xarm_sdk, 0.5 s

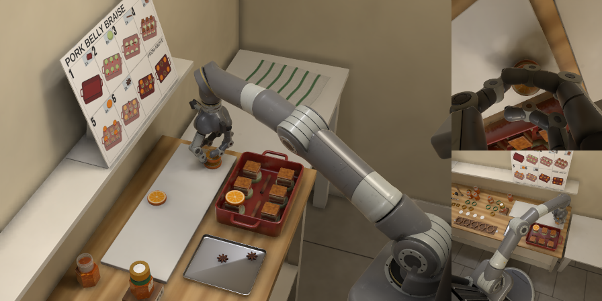R 786 -100 61, 0 0 -100, -26 -97 0, 48, tips 0 -37 175, 30 -21 141, 0 35 178, -30 -21 141. Base. Camera -219 1076 1376, 48 -59 -65, -78 -62 -1
arm.set_servo_cartesian([785.6, -99.8, 60.9, -179.9, -0.2, -14.8])
arm.set_gripper_position(267)
arm.move_thumb(0.0, -36.6, 174.9)
arm.move_index(30.3, -21.1, 140.9)
arm.move_middle(0.0, 34.6, 177.9)
arm.move_ring(-30.3, -21.1, 140.9)
base.move(0.0, 0.0, 0.0)

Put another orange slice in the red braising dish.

arm.set_servo_cartesian([725.7, -114.3, 118.8, -179.6, 0.0, -15.3])
arm.set_gripper_position(181)
arm.move_thumb(0.0, -32.2, 174.0)
arm.move_index(30.3, -21.3, 141.2)
arm.move_middle(0.0, 28.3, 176.5)
arm.move_ring(-30.3, -21.3, 141.2)
base.move(0.1, 0.0, 0.0)
